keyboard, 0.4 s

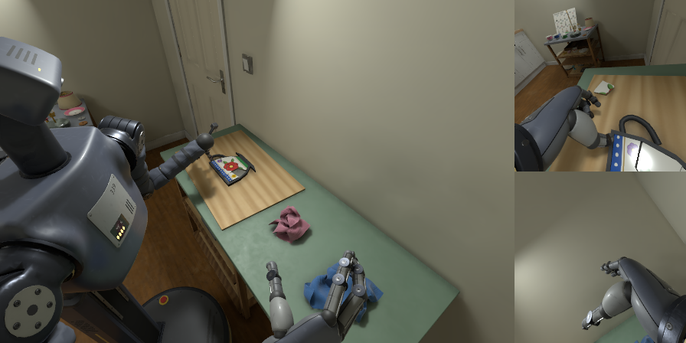R 63 339 182, 18 4 98, 90 -41 -14, 96, tips 15 -12 123, 21 106 124, 4 106 125, -13 107 122, -28 104 102. L -296 739 990, 15 92 37, 90 2 -43, 40, tips 15 -9 125, 15 -85 125, 6 -43 74, -10 -40 66, -21 -39 60. Camera 1594, -2 65 76, 100 3 0

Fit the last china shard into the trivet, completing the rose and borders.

L> a70 f13 w63 k3 q23 l1
